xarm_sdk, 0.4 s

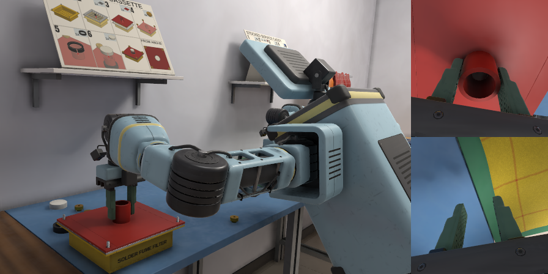R 397 -199 91, 0 -1 -100, -9 -100 1, 35. L 391 536 94, 0 0 -100, -3 -100 0, 44. Base. Camera -293 997 410, 66 -74 -15, -74 -67 4
right.set_servo_cartesian([397.1, -199.4, 90.6, 179.5, 0.2, -4.9])
right.set_gripper_position(274)
left.set_servo_cartesian([391.2, 535.7, 94.2, 180.0, 0.1, -1.6])
left.set_gripper_position(338)
base.move(0.0, 0.0, 0.0)

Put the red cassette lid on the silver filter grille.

right.set_servo_cartesian([397.4, -199.2, 90.4, 179.5, 0.2, -4.9])
left.set_servo_cartesian([391.3, 535.8, 93.7, 180.0, 0.1, -1.2])
left.set_gripper_position(261)
base.move(-0.2, 0.0, 0.0)
